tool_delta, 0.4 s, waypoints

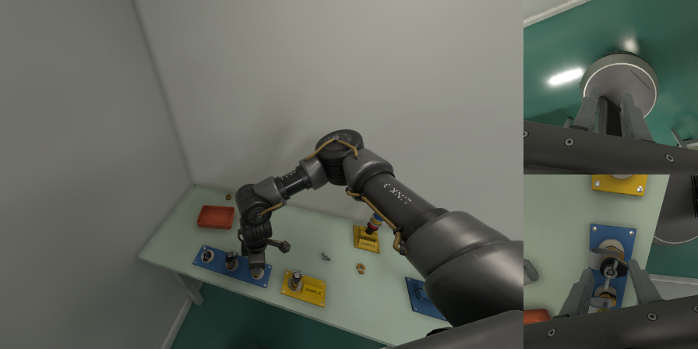R -16 657 290, 0 100 0, 5 0 -100, 47. L -283 731 0, 0 100 0, 74 0 67, 30. Base. Camera 749, 0 67 74, 100 0 0

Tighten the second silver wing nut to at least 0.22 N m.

R500500500500500400500 L500500500
